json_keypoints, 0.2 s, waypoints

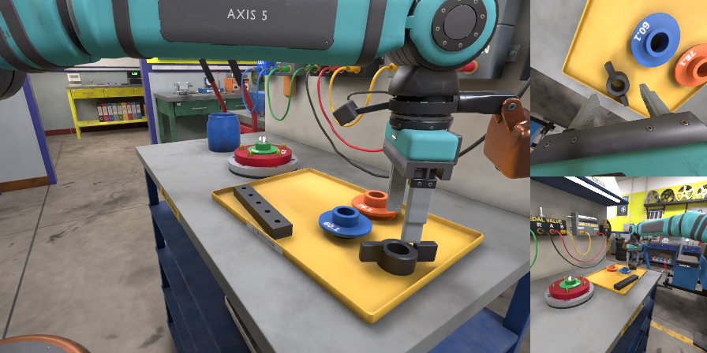R 794 -311 80, 1 0 -100, 51 86 1, 72. Camera 503 -564 262, 33 88 -34, 93 -36 0
{"arm": {"points": [792.3, -311.0, 199.9, 770.3, -350.6, 79.7, 817.0, -271.5, 80.2]}}

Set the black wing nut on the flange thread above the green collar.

{"arm": {"points": [793.5, -314.0, 199.2, 769.7, -354.1, 79.4, 817.2, -274.9, 79.0]}}
